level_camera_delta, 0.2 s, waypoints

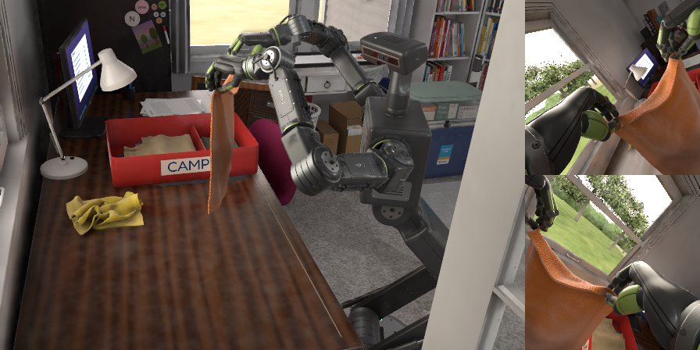R -59 468 1647, -52 85 -9, -84 -53 -15, 1, tips 19 42 122, 21 60 125, 4 57 125, -13 54 122, -27 55 109. L -93 466 1420, -42 85 32, 68 53 -51, 0, tips 15 -43 121, 21 -59 125, 4 -58 124, -12 -54 122, -28 -56 109. Base. Camera 956, 2 45 89, 100 -5 0

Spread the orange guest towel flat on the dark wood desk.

R497496500500499501499t498509496i500490497m500497499r500500500l500500500 L499495500500499501499t502493497i499508497m500503499r500500500l500500500 B500500500
